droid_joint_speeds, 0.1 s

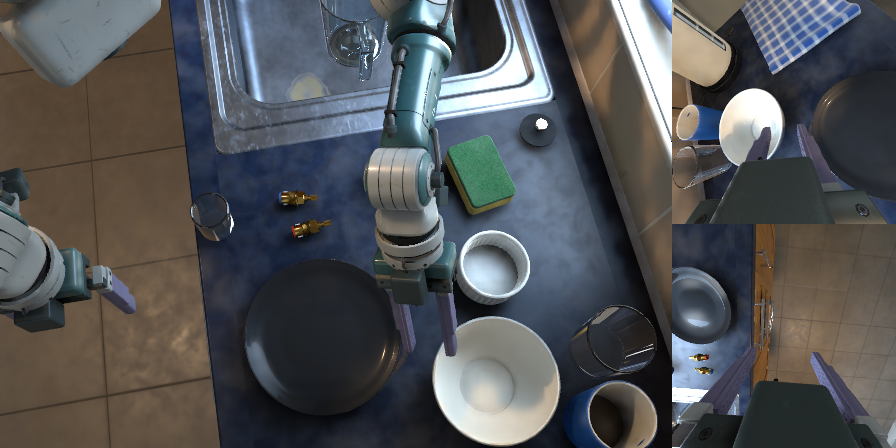R joints 81 9 -80 69 -102 95 -121, 394 -34 184, 0 0 -100, 0 -100 0, 80. L joints 33 47 -38 85 35 -60 1, 475 329 94, 57 10 -82, -32 -89 -33, 38. Torso joints 714. Camera 602 200 903, -34 6 -94, 18 98 0

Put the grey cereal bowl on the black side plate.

[0.00, 0.00, 0.00, -0.01, 0.00, 0.00, -0.01, 0.00, 0.23, -0.41, -0.11, -0.92, -0.01, 0.44, -0.36, 0.53, 0.000]
